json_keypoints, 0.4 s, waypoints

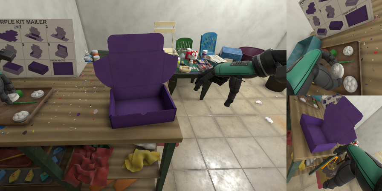R 534 -240 928, 8 12 -99, 67 73 14, 88, tips 15 -5 124, 24 98 126, 6 98 125, -10 40 66, -22 39 60. L 587 477 886, 0 1 -100, -85 -53 0, 45, tips 15 -15 124, 24 -75 125, 6 -76 126, -10 -40 62, -21 -40 56. Base. Head -2 26. Camera 199 -2 1205, 77 -3 -64, -3 -100 1
{"right": {"points": [523.7, -254.6, 1046.5, 497.6, -280.0, 920.0, 570.0, -200.9, 935.5], "thumb": [15.0, -5.1, 124.4], "index": [23.7, 98.3, 125.6], "middle": [5.9, 98.2, 125.5], "ring": [-10.3, 40.4, 65.9], "little": [-21.6, 39.1, 59.8]}, "left": {"points": [587.0, 476.8, 1006.0, 559.6, 460.1, 885.9, 614.9, 494.8, 886.2], "thumb": [14.9, -15.4, 124.2], "index": [24.0, -75.5, 125.4], "middle": [6.2, -75.9, 125.6], "ring": [-9.7, -40.3, 61.7], "little": [-21.2, -39.9, 55.6]}, "base": [0.0, 0.0, 0.000], "head": [-0.028, 0.449]}

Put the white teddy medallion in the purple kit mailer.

{"right": {"points": [523.7, -254.8, 1046.5, 497.7, -280.1, 919.9, 570.0, -201.1, 935.6], "thumb": [15.0, -4.7, 124.6], "index": [23.6, 98.0, 125.6], "middle": [6.0, 97.9, 125.5], "ring": [-10.4, 40.4, 65.5], "little": [-21.1, 39.1, 59.4]}, "left": {"points": [588.4, 364.0, 1030.2, 565.1, 353.5, 910.3, 610.8, 374.8, 910.2], "thumb": [15.1, -20.3, 123.7], "index": [23.8, -73.3, 125.2], "middle": [6.2, -74.1, 124.5], "ring": [-9.7, -41.1, 61.4], "little": [-21.0, -40.1, 55.6]}, "base": [0.1, -0.2, 0.000]}
